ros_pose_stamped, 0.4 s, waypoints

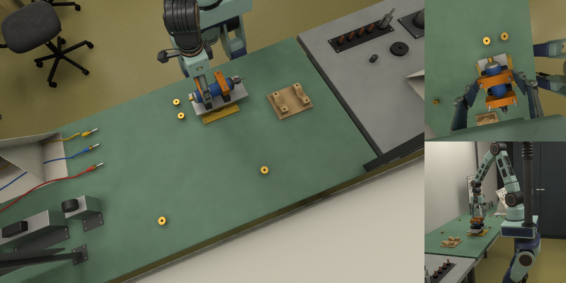R 375 -148 128, 0 0 -100, -100 0 0, 85. Base. Camera 832 -214 789, -37 4 -93, 36 93 -11
pose: {position: {x: 0.3746, y: -0.1478, z: 0.1280}, orientation: {x: -0.708, y: 0.706, z: 0.001, w: 0.001}}
gripper: {position: 0.0853}
base: {forward: 0.0000, left: 0.0000, turn_left: 0.000}

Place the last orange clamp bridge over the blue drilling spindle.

pose: {position: {x: 0.3749, y: -0.1477, z: 0.1208}, orientation: {x: -0.709, y: 0.705, z: 0.002, w: 0.001}}
gripper: {position: 0.0757}
base: {forward: -0.0001, left: -0.0001, turn_left: 0.000}
